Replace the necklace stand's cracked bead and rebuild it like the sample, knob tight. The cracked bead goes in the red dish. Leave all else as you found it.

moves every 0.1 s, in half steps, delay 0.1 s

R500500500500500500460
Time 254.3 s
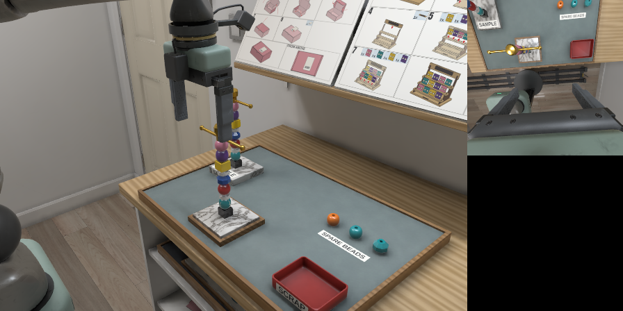C526 R489559401500600500562500422110e399514406

R502500506500506500460
R503502516500516500460
R505504524500526500464
R507504529500532500500
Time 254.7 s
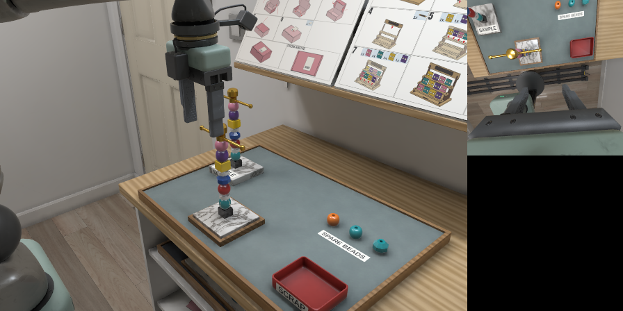C526 R489559404500600500553500415042e400514407

R508504533500536500500
R508504533500538500500
R508504533500538500500
R508504533500538500500
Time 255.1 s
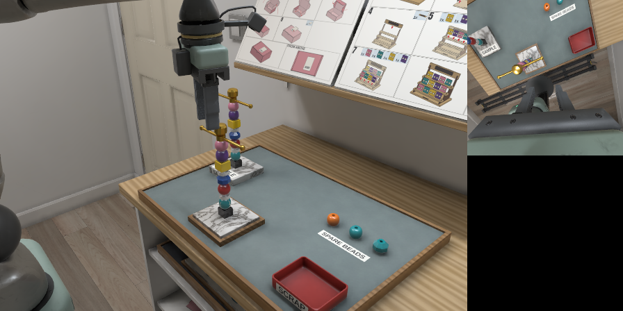C526 R491560411500600500527500404042e401515409

R507504536500536500500
R507504536502536499500
R508504533502538499500
R507504531500538500500
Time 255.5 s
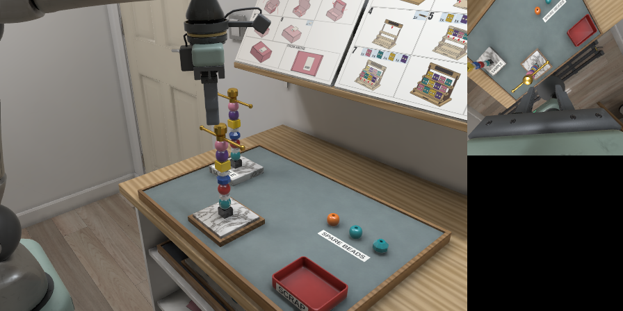C526 R492561418500600500498500400042e403515411

R508506533500536500500
R508504533500536500500
R507504531500534500500
R506504525500528500500
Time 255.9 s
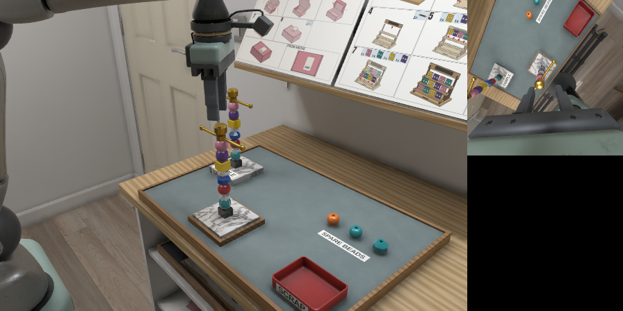C526 R494562426500600500471500404042e405516413

R505502515500518500500
R502500506
hold
hold
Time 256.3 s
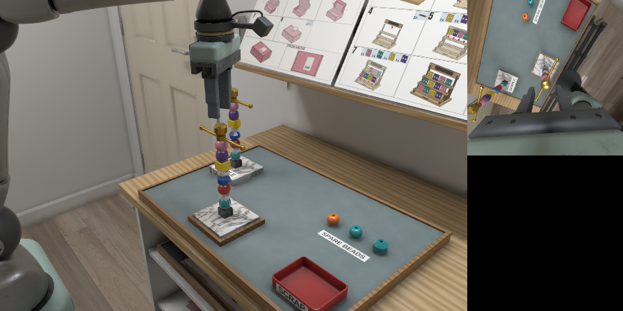C526 R494562428500600500464500407042e406516414

hold
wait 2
R499520498500500500494
R499540498
R499542498
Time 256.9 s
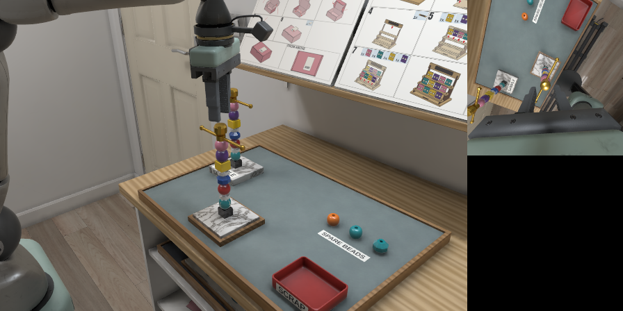C526 R494566427500600500464500407036e405516414

R500534500
R500518500
hold
hold
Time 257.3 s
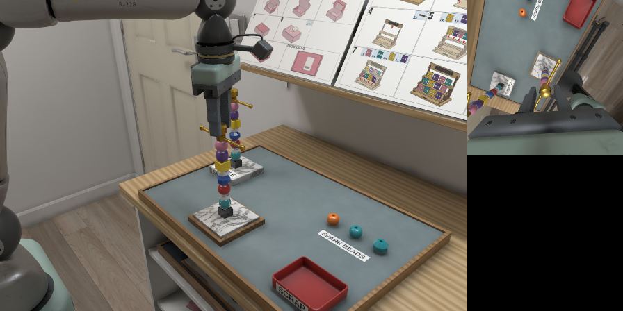C526 R494571427500600500464500407036e405516413

R500500500500500500464
hold
hold
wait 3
R500500500500458500500
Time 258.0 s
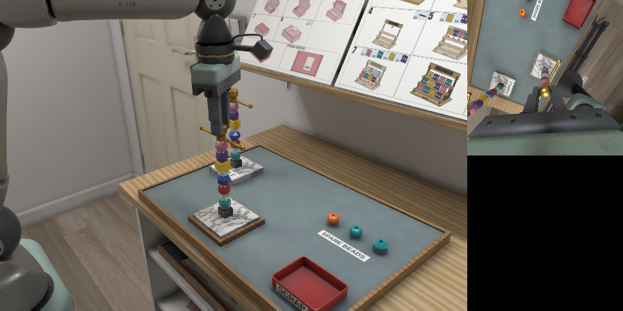C526 R494571427500600500464500407024e405516413

R500500500500414500500
R500500500500400500500
R500500500500400500500
R500500500500400500500
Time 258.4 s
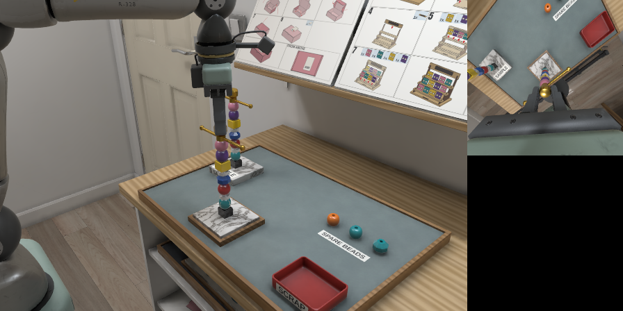C526 R494571427500600500523500403024e405516413

R500500500500400500500
R500500500500400500500
R500500500500398500500
R500500500500398500500
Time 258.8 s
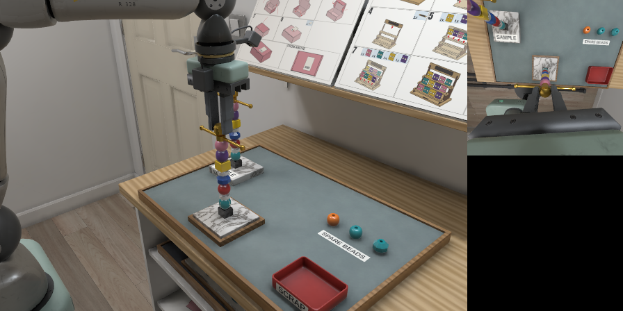C526 R494571427500600500584500446024e405516412

R500500500500400500500
R500500500500400500500
R500500500500400500500
R500500500500400500500
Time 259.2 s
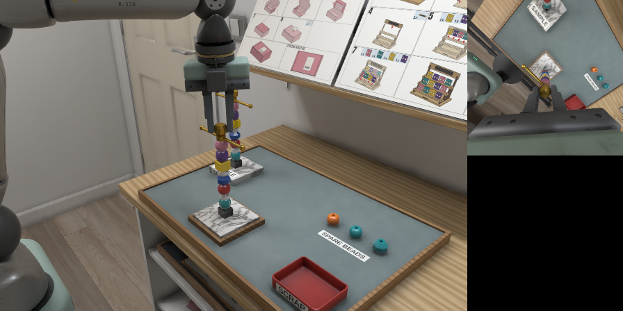C526 R494571427500600500598500520024e405516411

R500500500500400500500
R500500500500400500500
R500500500500400500500
R500500500500398500500
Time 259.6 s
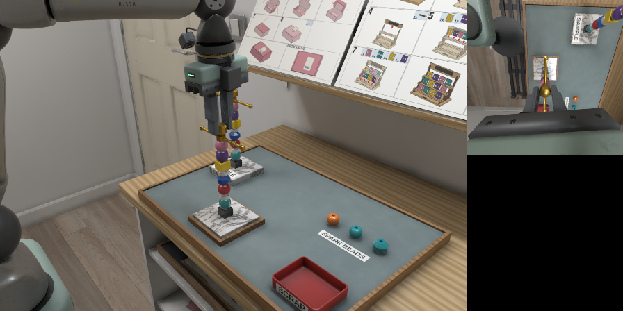C526 R494571427500600500556500583024e405516411

R500500500500406500512
R500500500500442500500
hold
hold
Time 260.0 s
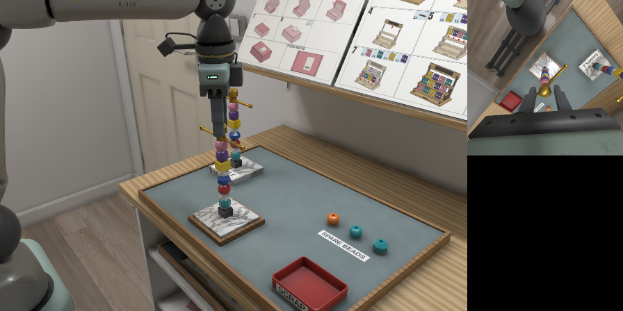C526 R494571427500600500505500600036e405516410

R500502500500500500500
hold
R500500500
hold
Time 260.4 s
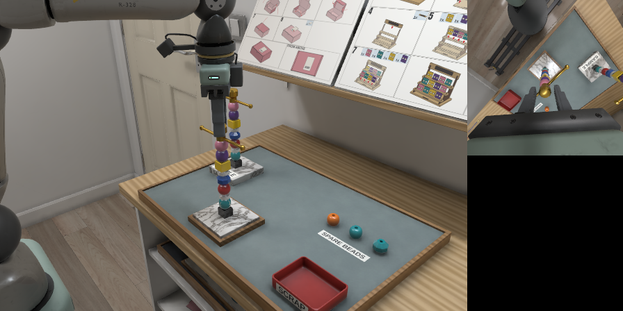C526 R494571427500600500505500600036e405516410

hold
R500500500500546500500
R500500500500594500500
R500500500500608500500
R500500500500608500500
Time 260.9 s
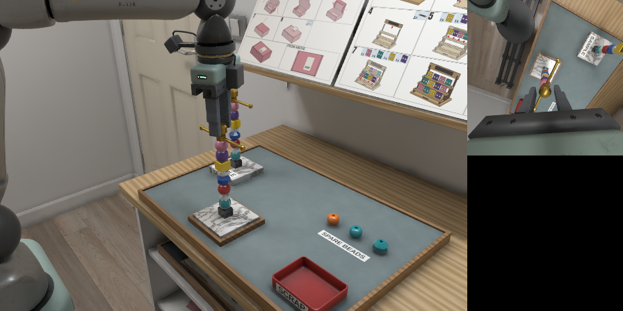C526 R494571427500600500557500582036e405516411

R500500500500610500500
R500500500500610500500
R500500500500610500500
R500500500500608500500
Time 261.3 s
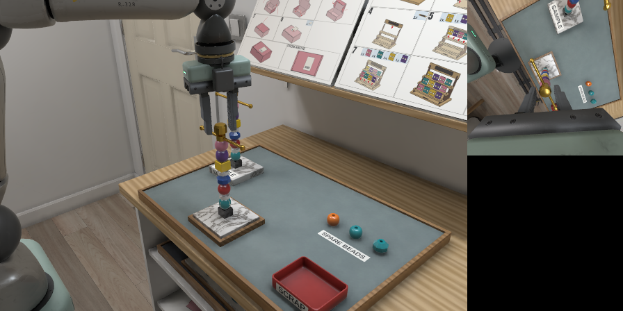C526 R494571427500600500599500513036e405516411

R500500500500610500500
R500500500500610500500
R500500500500608500500
R500500500500608500500
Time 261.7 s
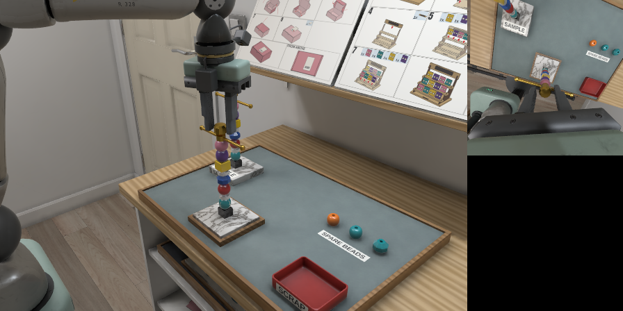C526 R494571427500600500576500435036e405516412

R500500500500610500500
R500500500502610499500
R500500500502610499500
R500500500501610502500
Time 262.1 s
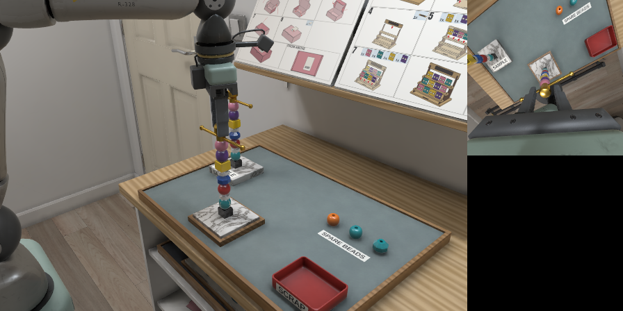C526 R494571427500600500502500400036e405516413

R500500500501608502500
R500500500500608500500
R500500500500610500500
R500500500500610500500
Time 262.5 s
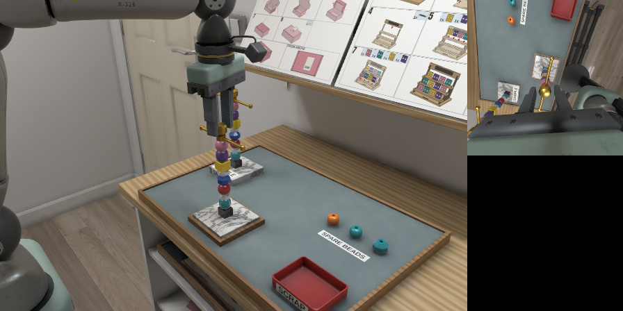C526 R494571427500600500427500431036e405516413

R500500500500610500500
R500500500500610500500
R500500500500608500500
R500500500500608500500
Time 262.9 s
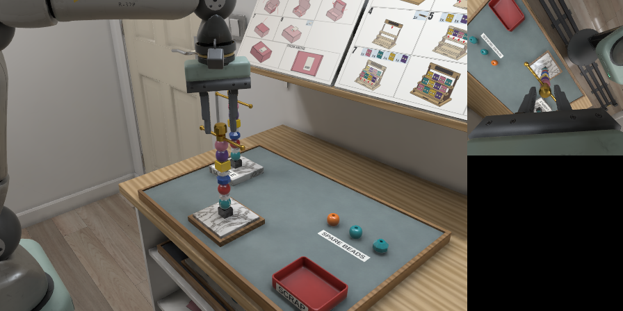C526 R494571427500600500400500508036e405516414

R500500500500610500500
R500500500500610500500
R500500500500608500500
R500500500500602500500
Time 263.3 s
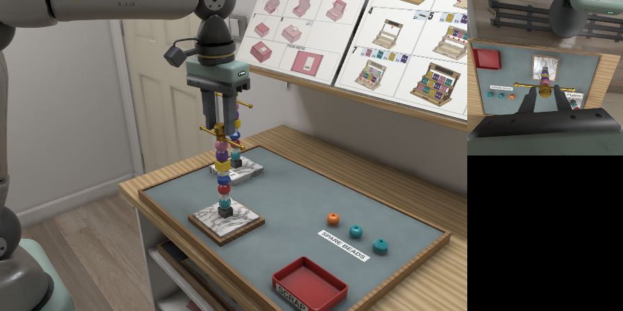C526 R494571427500600500439500579036e405516415

R500500500500564500500
R500500500500522500500
hold
R500500500500500500464
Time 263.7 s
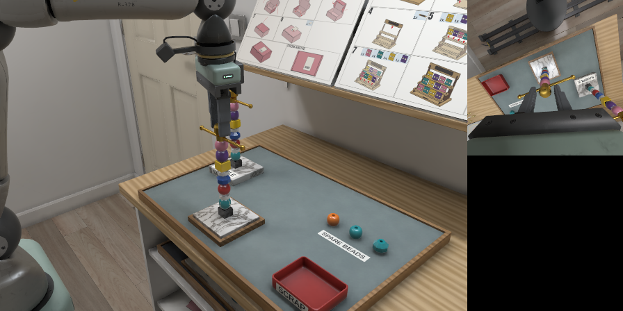C526 R494571427500600500464500593036e405516415

hold
hold
hold
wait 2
R500500500500492500500
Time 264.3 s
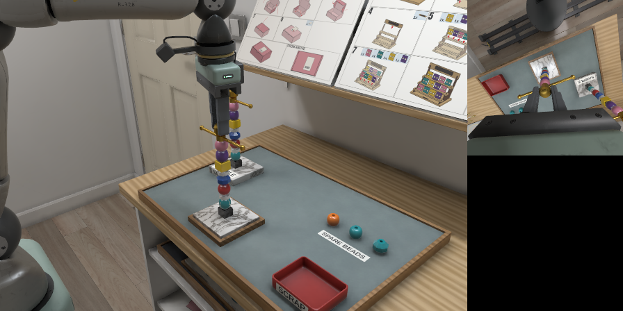C526 R494571427500600500464500593024e405516415

R500500500500452500500
R500500500500412500500
R500500500500394500500
R500500500500392500500
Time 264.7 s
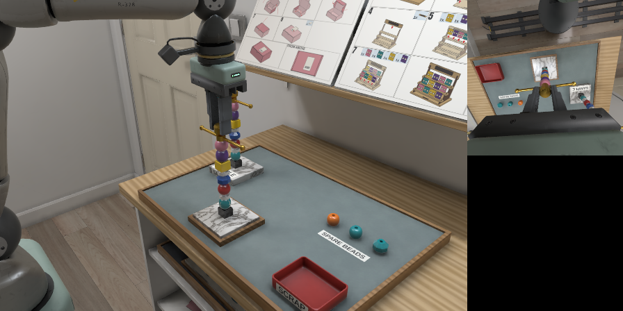C526 R494571427500600500427500568024e405516415

R500500500500390500500
R500500500500390500500
R500500500500390500500
R500500500500390500500
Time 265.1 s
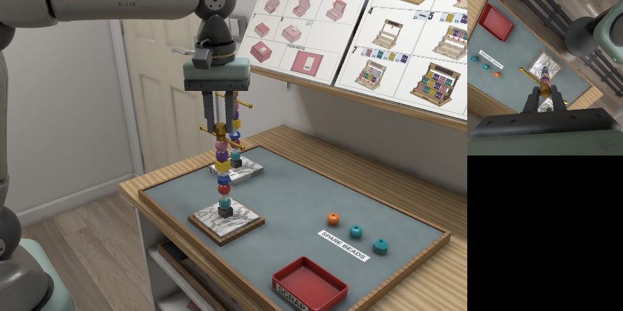C526 R494571427500600500400500491024e405516414

R500500500500392500500
R500500500500392500500
R500500500500390500500
R500500500500390500500
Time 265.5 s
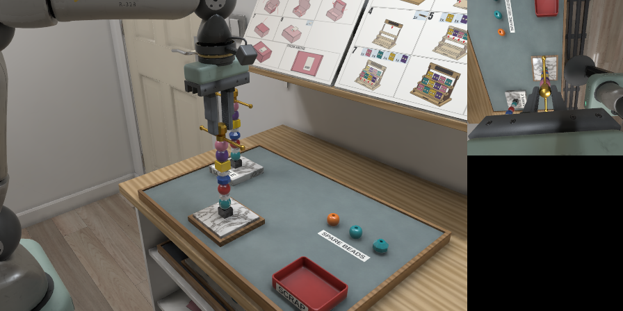C526 R494571427500600500440500420024e405516413

R500500500500390500500
R500500500500390500500
R500500500500390500500
R500500500500392500500
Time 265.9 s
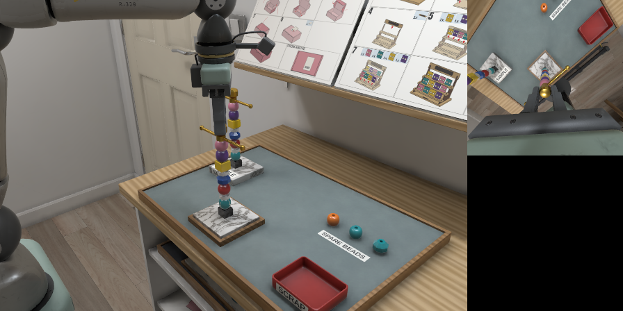C526 R494571427500600500520500402024e405516412

R500500500500392500500
R500500500500390500500
R500500500500390500500
R500500500500390500500
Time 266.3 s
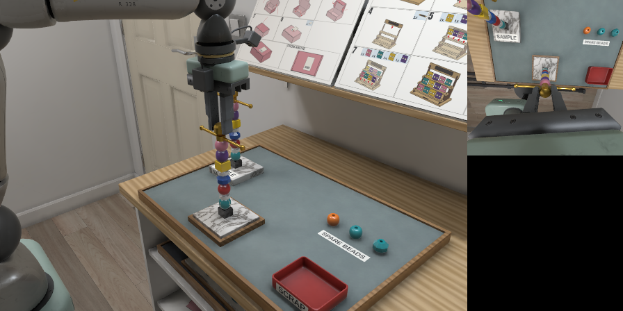C526 R494571427500600500586500449024e405516411

R500500500500390500500
R500500500500390500500
R500500500500390500500
R500500500500392500500
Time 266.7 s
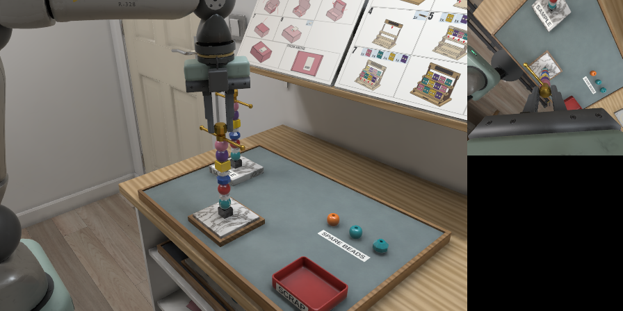C526 R494571427500600500596500530024e405516411

R500500500500390500500
R500500500500390500500
R500500500500390500500
R500500500500398500512
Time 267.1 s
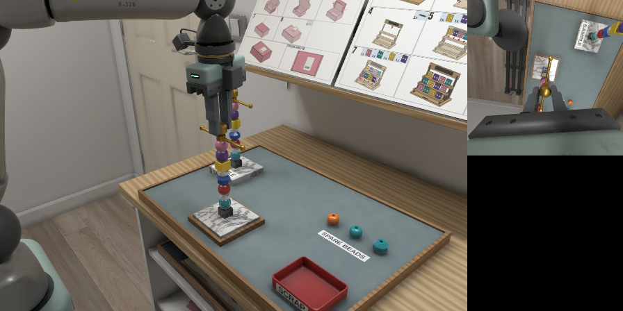C526 R494571427500600500542500591024e405516410

R500500500500438500500
R500500500500478500500
hold
hold
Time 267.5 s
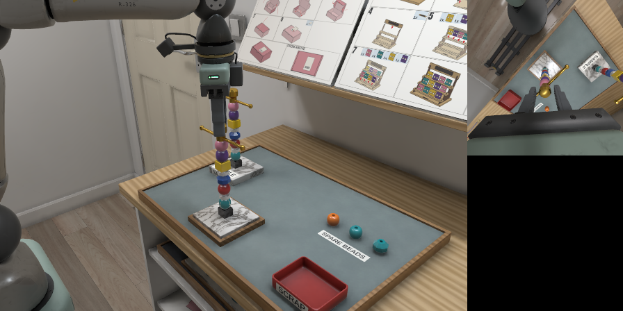C526 R494571427500600500504500600036e405516410

hold
R500500500500548500500
R500500500500594500500
R500500500500608500500
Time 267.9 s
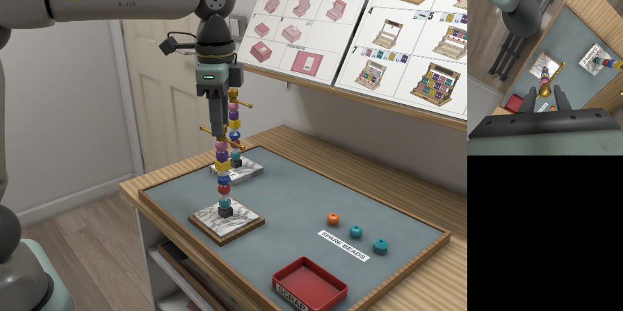C526 R494571427500600500529500596036e405516410

R500500500500610500500
R500500500500610500500
R500500500500608500500
R500500500500608500500
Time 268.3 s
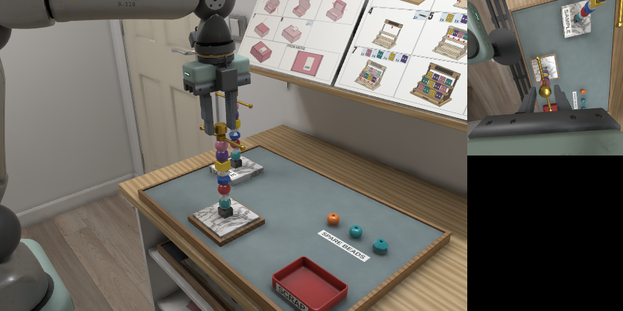C526 R494571427500600500594500533036e405516411

R500500500500610500500
R500500500501610502500
R500500500501610502500
R500500500500608500500
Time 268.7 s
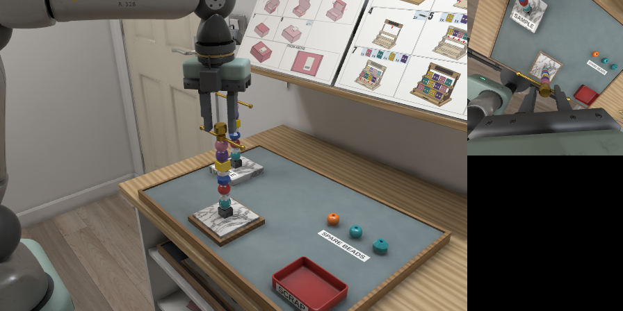C526 R494571427500600500588500452036e405516411

R500500500500610500500
R500500500500610500500
R500500500500608500500
R500500500500608500500
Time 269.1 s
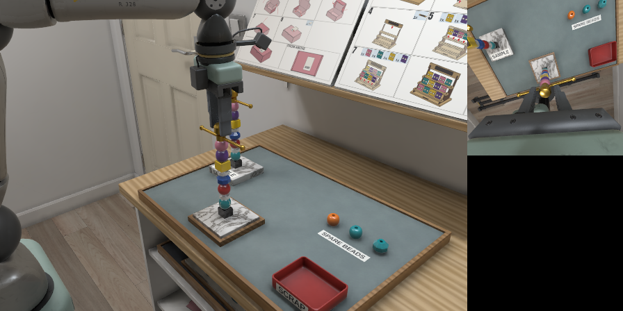C526 R494571427500600500524500403036e405516412

R500500500500610500500
R500500500500610500500e499500511
R500500500500610500500
R501500502500610500500
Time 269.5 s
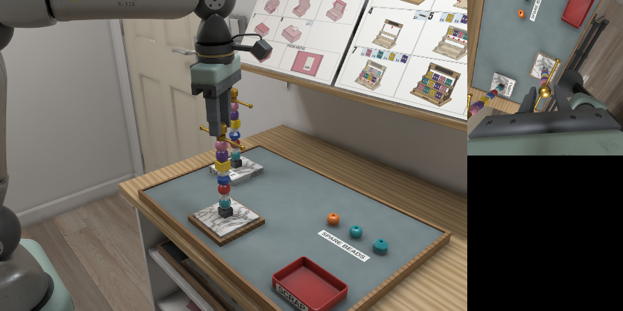C526 R494571427500600500443500418036e405516414

R500500500500610500500
R499500498500610500500
R500500500500608500500
R500500500500610500500
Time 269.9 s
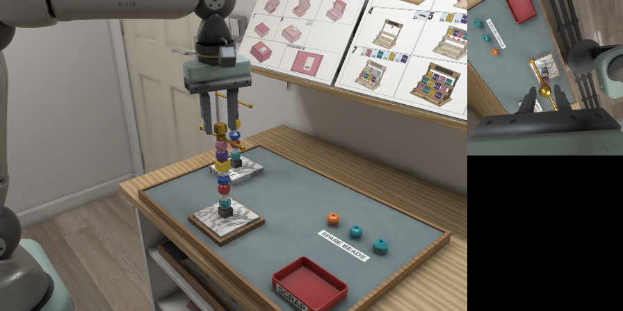C526 R494571427500600500401500487036e405516415

R500500500500610500500
R500500500500610500500
R500500500500608500500
R500500500500608500500
